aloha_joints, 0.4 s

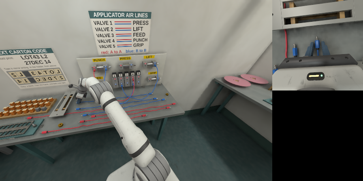R joints -14 56 56 31 56 -73, 785 274 17, 15 47 -87, 95 -31 -1, 26. Torso joints 375. Base. Head -29 37. Camera 0 108 601, 70 -39 -60, -49 -87 0
[-0.240, 0.984, 0.970, 0.536, 0.973, -1.269, 0.24, 0.375, 0.000, 0.000, 0.000, -0.508, 0.645]

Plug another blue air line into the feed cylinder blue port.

[-0.240, 0.984, 0.969, 0.535, 0.974, -1.268, 0.00, 0.375, 0.000, 0.000, 0.000, -0.508, 0.645]
